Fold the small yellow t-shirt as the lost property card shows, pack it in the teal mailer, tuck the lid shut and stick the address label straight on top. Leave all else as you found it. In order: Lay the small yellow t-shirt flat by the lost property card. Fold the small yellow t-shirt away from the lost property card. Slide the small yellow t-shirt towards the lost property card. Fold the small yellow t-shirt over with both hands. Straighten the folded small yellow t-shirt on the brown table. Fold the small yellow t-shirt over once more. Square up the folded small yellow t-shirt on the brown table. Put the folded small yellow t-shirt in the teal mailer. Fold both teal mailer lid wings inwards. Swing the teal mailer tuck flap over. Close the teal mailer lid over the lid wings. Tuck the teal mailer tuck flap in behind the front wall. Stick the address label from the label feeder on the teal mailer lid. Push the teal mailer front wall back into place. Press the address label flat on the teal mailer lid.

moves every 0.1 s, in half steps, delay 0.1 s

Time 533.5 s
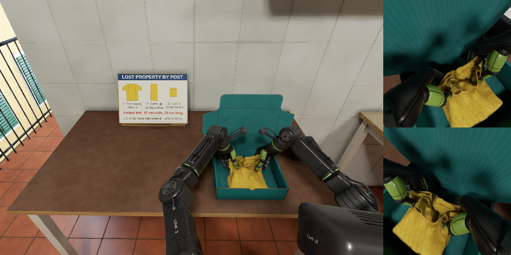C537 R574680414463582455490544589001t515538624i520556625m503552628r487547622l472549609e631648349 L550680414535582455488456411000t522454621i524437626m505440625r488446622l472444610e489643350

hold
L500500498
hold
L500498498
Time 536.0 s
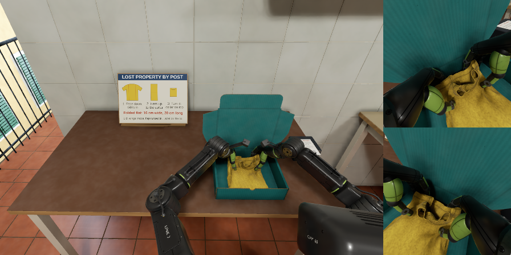C537 R574681421465593492492505600039t514520624i521574625m504574625r488574622l472576610e641655343 L550681421535593491488495401039t515480624i521426625m504426625r488426622l472424610e478648346

R498494504518500500500t501498500i500502500m500502500r500502500 L501494506518500500500t500502500i500498500m500498500r500498500l500498500
R498492504516500500500 L501492506518500500500
R500492504516500500500t500498500i500502500m500502500r500501500l500502500 L498492504516498500500t500502500i500499500m500498500r500498500l500498499
R500490504516500500500r500501500 L498492504516498498500t500501500m500499500r500499500
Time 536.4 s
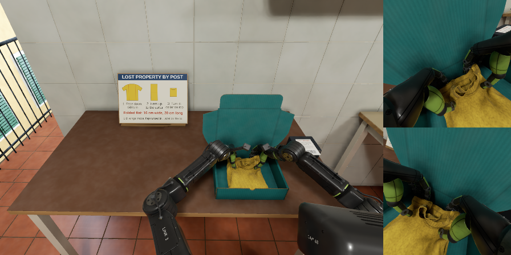C537 R574680423464593504492492599043t515518624i521576625m504576625r488576622l472578610e643657342 L550680423536593503488508401043t515482624i521424625m504424625r487424622l472422610e476650345

R500490504518500500500t500498500i500501500m500501500r500502500 L500492504516500500500t500501500i500499500m500499500r500499500l500499500
R500490502516500500500 L500490502516500500500
R500490500514500498500r500501500e509502495 L500488500516500500500
R500488500512500499500e508498497 L500488500512500499500
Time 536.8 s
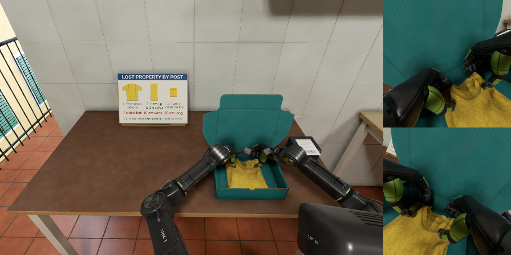C537 R574678424464592515491480598045t515516624i521577625m504577625r487578622l472579610e645659340 L550678425536592514489519403045t515483624i521423625m504423625r487423622l472420609e474652344

R500486500508500499500 L500486500508500499500
R500484500506500501500 L500484500506500499500
R500480500506500501500 L500482500506500499500
R500482500506500499500 L500480500506500499500
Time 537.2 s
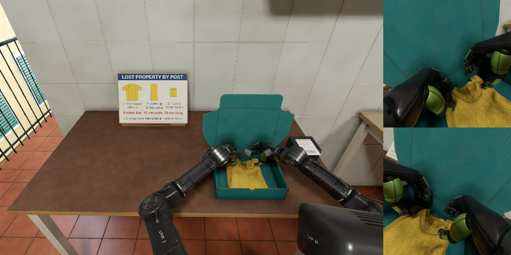C537 R574676425465591521491474596046t515516624i521577625m504577625r487578622l472579610e646659340 L550676425536591520489525404045t515483624i521423625m504423625r487423622l472420609e473652343

R500482500506500499500 L502482498
R500484498 L500486498504500500500
R500486498502500500500 L500488498e496488502
L500492498e498490502
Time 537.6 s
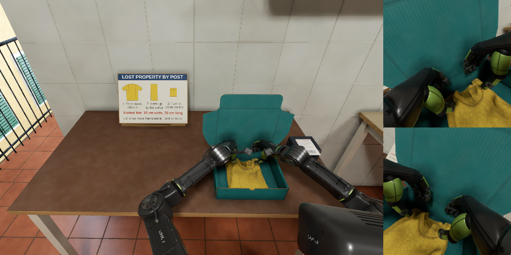C537 R574672425465590524491471595046t515516624i521577625m504577625r487578622l472579610e647658340 L550673426536590523489529405045t515483624i521423625m504423625r487423622l472420609e472652343

hold
hold
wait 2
R501486494500500502500 L499486494
R503474490 L497474488
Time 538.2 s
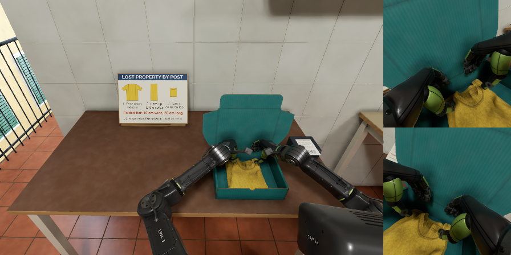C537 R574672425465590524491471595046t515516624i521577625m504577625r487578622l472579610e647658340 L550672426536590523489529405045t515483624i521423625m504423625r487423622l472420609e472651343

R504460485498502504500 L494462485500500498500
R508456483496502504500 L490456483497500494500
R514452480497500508500 L484452482495500491500
R518452478496498515500 L478452480494502487500
